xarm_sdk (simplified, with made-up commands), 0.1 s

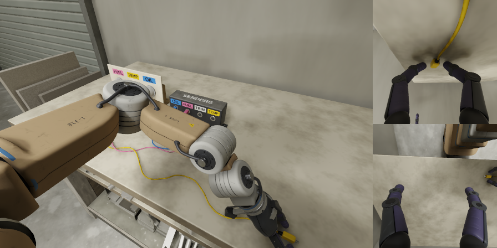R 337 -383 217, 0 0 -100, 0 100 0, 126, tips 0 -74 146, 0 74 147. L 359 -90 18, 18 -64 -75, 96 28 0, 35, tips 0 26 146, 0 -26 146. Base. Head 28 38. Camera 95 39 492, 69 37 -62, 47 -88 0
right.set_servo_cartesian([337.5, -383.1, 217.5, 180.0, 0.0, 180.0])
right.set_gripper_position(850)
right.move_thumb(0.0, -74.4, 146.1)
right.move_index(0.0, 73.7, 146.7)
left.set_servo_cartesian([358.7, -90.3, 18.0, -179.8, 41.6, 106.2])
left.set_gripper_position(236)
left.move_thumb(0.0, 25.9, 146.0)
left.move_index(0.0, -25.8, 146.4)
base.move(0.0, 0.0, 0.0)
head.move(28.2, 38.1)

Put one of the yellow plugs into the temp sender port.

right.move_index(0.0, 73.6, 146.8)
left.set_servo_cartesian([358.3, -90.4, 13.6, -179.8, 41.7, 106.2])
left.set_gripper_position(239)
left.move_thumb(0.0, 25.9, 146.1)
left.move_index(0.0, -25.8, 146.3)
